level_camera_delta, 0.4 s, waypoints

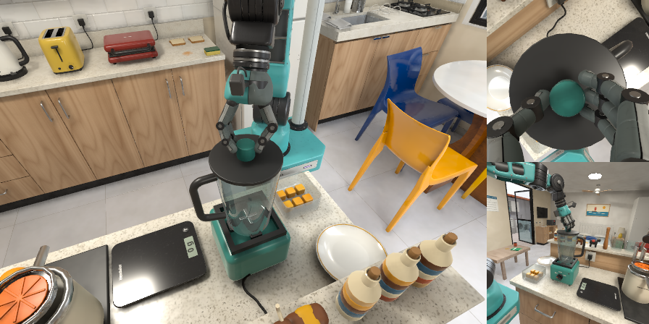R 0 290 359, -8 91 -41, -98 0 19, 29, tips 0 -23 121, 19 17 122, 0 21 123, -19 17 122. Camera 1546, -1 68 73, 100 1 0

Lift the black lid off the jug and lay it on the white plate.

R500485499500500500483t500529487i500486497m500477492r500483494
